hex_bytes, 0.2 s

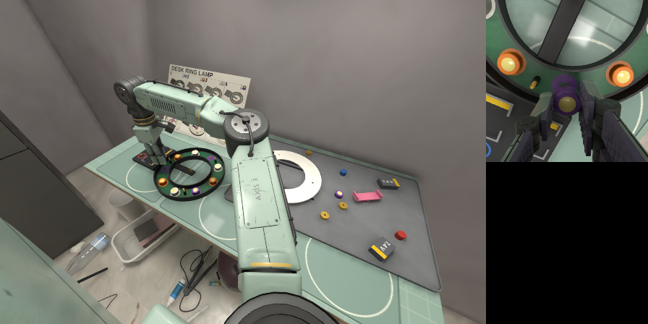R -302 450 509, 1 100 -1, -5 -1 -100, 24. Base. Head 28 43. Camera 521, 0 68 73, 100 0 0

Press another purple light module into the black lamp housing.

7D47FD81C800800800E1E800800800800800
